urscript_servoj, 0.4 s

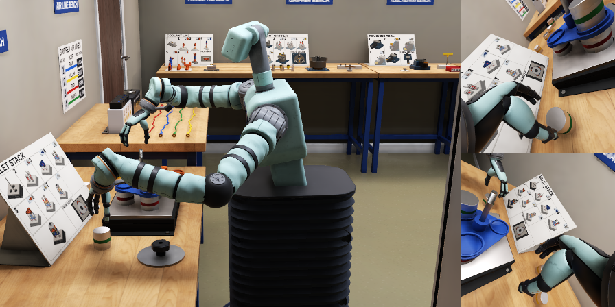R joints 88 42 -53 111 90 -101 85, 514 -2 216, 1 1 -100, 88 48 1, 58, tips 13 4 105, 18 74 105, 3 75 106. L joints 42 63 -12 84 115 -90 -13, 567 365 100, 0 0 -100, -62 79 0, 60, tips 13 -3 105, 18 -76 106, 4 -76 105. Torso joints 176. Base. Camera 225 1801 707, -2 -96 -28, -100 2 0
servoj([1.5303, 0.7359, -0.9303, 1.9416, 1.5717, -1.7661, 1.4915]) # right
rq_move(70) # right
set_thumb([0.013, 0.004, 0.105]) # right
set_index([0.018, 0.074, 0.105]) # right
set_middle([0.003, 0.075, 0.106]) # right
servoj([0.7338, 1.0948, -0.2099, 1.4589, 2.0014, -1.5631, -0.2323]) # left
rq_move(64) # left
set_thumb([0.013, -0.003, 0.105]) # left
set_index([0.018, -0.076, 0.106]) # left
set_middle([0.004, -0.076, 0.105]) # left
set_torso([0.176])
set_base([0.000, 0.000, 0.0000])

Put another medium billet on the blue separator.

servoj([1.3241, 0.9471, -0.8761, 2.0499, 1.4933, -1.6509, 1.3661]) # right
rq_move(68) # right
set_index([0.018, 0.075, 0.105]) # right
servoj([0.7338, 1.0956, -0.2095, 1.4589, 2.0019, -1.5636, -0.2322]) # left
rq_move(62) # left
set_index([0.018, -0.076, 0.105]) # left
set_base([0.000, 0.000, 0.0002])
